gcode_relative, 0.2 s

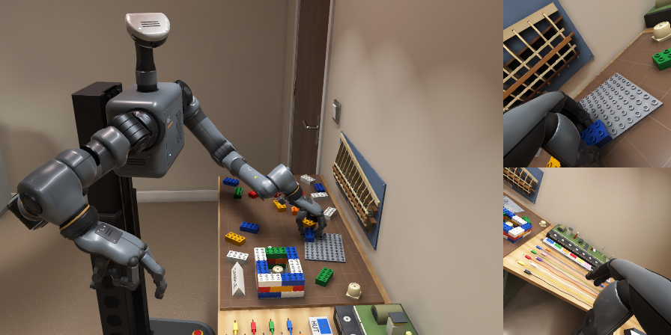R 212 -686 322, 0 0 -100, 100 0 0, 96, tips 17 -13 122, 29 106 123, 6 107 125, -13 40 67. L 585 -16 40, 1 -1 -100, -100 1 -1, 28, tips 17 -24 124, 26 -69 125, 6 -69 124, -13 -40 60. Base. Camera 477 -1283 825, -7 91 -40, 100 8 2

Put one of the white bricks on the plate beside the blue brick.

T2 G91 G1 X-9.3 Y-1.4 Z-0.4 A0.0 B0.0 C0.0 S13.0
T2 M100 (ring) 0.0 -0.5 -1.0
